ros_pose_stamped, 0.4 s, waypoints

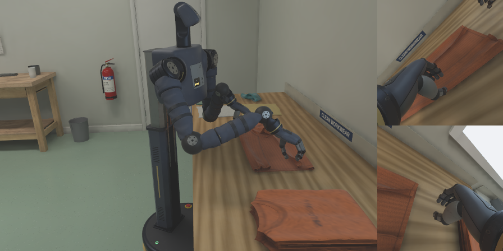R 608 -116 902, 10 2 -99, 98 19 10, 26, tips 15 26 124, 21 67 125, 4 68 125, -12 68 122, -28 70 109. L 325 87 926, 0 0 -100, -94 -35 0, 30, tips 15 -24 124, 21 -69 125, 4 -69 125, -13 -69 122, -27 -72 109. Base. Camera 789 -1356 1490, -45 83 -34, 89 46 -4
right_pose: {position: {x: 0.6084, y: -0.1164, z: 0.9022}, orientation: {x: 0.634, y: 0.772, z: 0.039, w: 0.034}}
right_gripper: {position: 0.0261}
right_thumb: {thumb_x: 0.0149, thumb_y: 0.0264, thumb_z: 0.1240}
right_index: {index_x: 0.0211, index_y: 0.0674, index_z: 0.1251}
right_middle: {middle_x: 0.0040, middle_y: 0.0677, middle_z: 0.1252}
right_ring: {ring_x: -0.0124, ring_y: 0.0680, ring_z: 0.1218}
right_little: {little_x: -0.0279, little_y: 0.0698, little_z: 0.1092}
left_pose: {position: {x: 0.3249, y: 0.0866, z: 0.9261}, orientation: {x: -0.821, y: 0.572, z: 0.000, w: 0.000}}
left_gripper: {position: 0.0300}
left_thumb: {thumb_x: 0.0147, thumb_y: -0.0242, thumb_z: 0.1241}
left_index: {index_x: 0.0210, index_y: -0.0692, index_z: 0.1254}
left_middle: {middle_x: 0.0041, middle_y: -0.0691, middle_z: 0.1251}
left_ring: {ring_x: -0.0125, ring_y: -0.0695, ring_z: 0.1217}
left_little: {little_x: -0.0274, little_y: -0.0719, little_z: 0.1095}
base: {forward: 0.0000, left: 0.0000, turn_left: 0.000}

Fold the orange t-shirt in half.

right_pose: {position: {x: 0.6612, y: -0.0090, z: 0.8879}, orientation: {x: 0.609, y: 0.793, z: -0.006, w: -0.006}}
right_gripper: {position: 0.0262}
right_thumb: {thumb_x: 0.0150, thumb_y: 0.0263, thumb_z: 0.1240}
right_index: {index_x: 0.0210, index_y: 0.0676, index_z: 0.1251}
right_middle: {middle_x: 0.0039, middle_y: 0.0676, middle_z: 0.1252}
right_little: {little_x: -0.0278, little_y: 0.0697, little_z: 0.1092}
left_pose: {position: {x: 0.3270, y: 0.0808, z: 0.9260}, orientation: {x: -0.818, y: 0.575, z: -0.003, w: -0.003}}
left_gripper: {position: 0.0301}
left_thumb: {thumb_x: 0.0149, thumb_y: -0.0244, thumb_z: 0.1241}
left_index: {index_x: 0.0210, index_y: -0.0692, index_z: 0.1250}
left_middle: {middle_x: 0.0041, middle_y: -0.0692, middle_z: 0.1250}
left_ring: {ring_x: -0.0125, ring_y: -0.0696, ring_z: 0.1217}
left_little: {little_x: -0.0273, little_y: -0.0721, little_z: 0.1095}
